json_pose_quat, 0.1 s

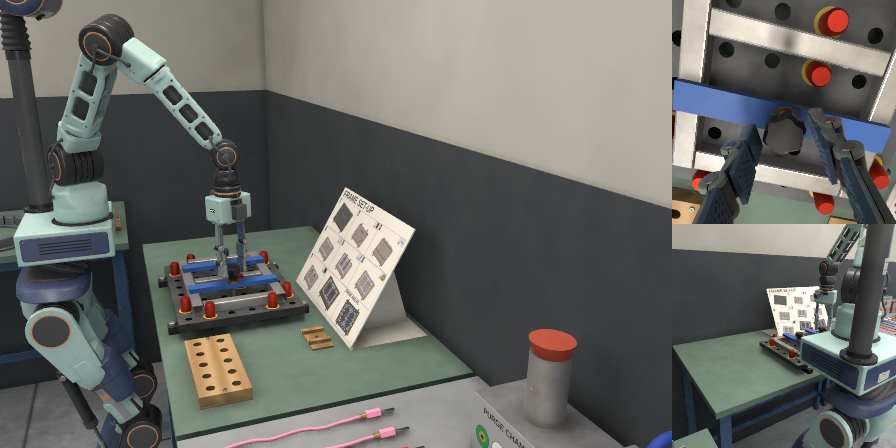R 373 -219 920, 0 -1 -100, 88 48 0, 46. Base. Camera 144 -1626 1454, 32 90 -29, 94 -34 -1
{"arm": {"position": [0.373, -0.219, 0.920], "rotation": [0.003, 0.510, 0.860, -0.002], "gripper": 0.046}, "base": [0.000, 0.000, 0.000]}

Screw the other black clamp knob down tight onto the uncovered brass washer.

{"arm": {"rotation": [0.003, 0.490, 0.872, -0.002]}}
